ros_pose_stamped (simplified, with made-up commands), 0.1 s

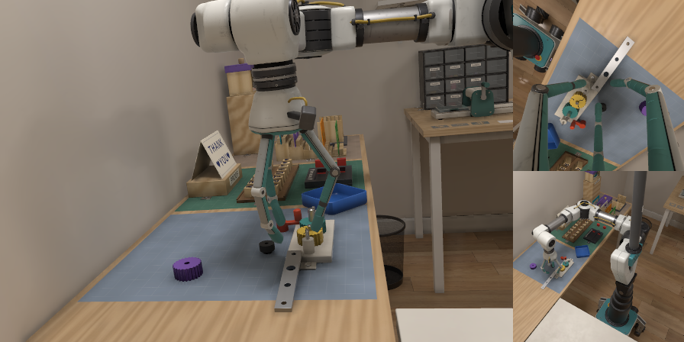R 458 182 68, 1 -4 -100, 99 11 0, 55, tips 0 -35 200, 29 17 200, -29 17 199. Camera 339 812 311, 24 -94 -23, -97 -22 -12
pose: {position: {x: 0.4577, y: 0.1819, z: 0.0682}, orientation: {x: 0.669, y: 0.743, z: -0.014, w: 0.017}}
gripper: {position: 0.0553}
thumb: {thumb_x: 0.0000, thumb_y: -0.0346, thumb_z: 0.1997}
index: {index_x: 0.0292, index_y: 0.0168, index_z: 0.1997}
middle: {middle_x: -0.0295, middle_y: 0.0168, middle_z: 0.1993}

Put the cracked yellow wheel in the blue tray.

pose: {position: {x: 0.4468, y: 0.1248, z: 0.0794}, orientation: {x: 0.649, y: 0.761, z: -0.005, w: 0.006}}
gripper: {position: 0.0558}
thumb: {thumb_x: 0.0000, thumb_y: -0.0347, thumb_z: 0.1997}
index: {index_x: 0.0299, index_y: 0.0168, index_z: 0.1996}
middle: {middle_x: -0.0298, middle_y: 0.0168, middle_z: 0.1993}
